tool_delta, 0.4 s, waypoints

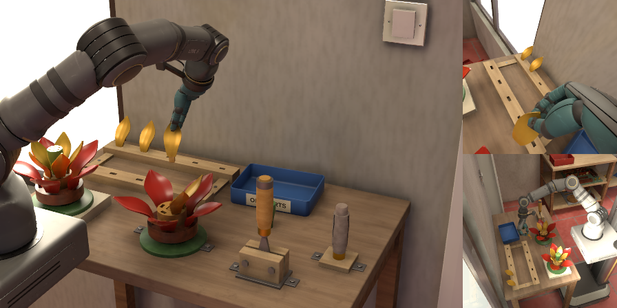R -126 613 1416, -35 90 -25, 0 27 96, 0, tips 14 34 103, 18 47 103, 4 44 101. Base. Camera 1592, -1 43 90, 100 1 0

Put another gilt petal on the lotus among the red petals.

R477404535502501499500t500506498i500496498m500497499 B500500500
